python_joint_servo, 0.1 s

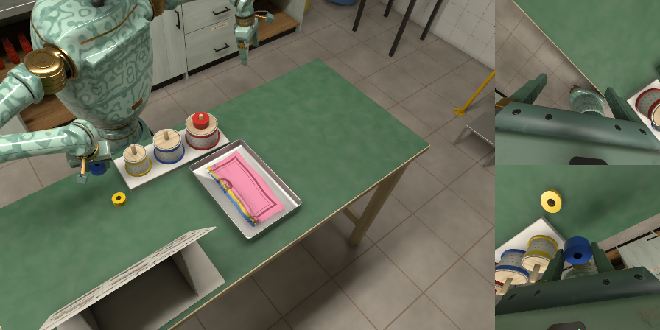R joints 84 90 -73 133 -109 112 -129, 299 -336 959, -22 21 -95, -69 -72 0, 50. L joints 82 67 -55 121 132 -131 -73, 450 329 1016, 18 3 -98, 17 -99 0, 110. Torso joints 276. Base. Camera 996 -743 1905, -26 54 -80, 87 49 5
right.servo_j([1.471, 1.566, -1.280, 2.316, -1.896, 1.956, -2.257])
right.gripper.move(0.050)
left.servo_j([1.431, 1.174, -0.963, 2.114, 2.298, -2.287, -1.277])
left.gripper.move(0.110)
torso.move(0.276)
base.move(0.000, 0.000, 0.000)

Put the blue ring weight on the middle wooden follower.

right.servo_j([1.512, 1.452, -1.235, 2.250, -1.913, 2.055, -2.241])
right.gripper.move(0.040)
left.servo_j([1.430, 1.175, -0.962, 2.114, 2.297, -2.286, -1.279])
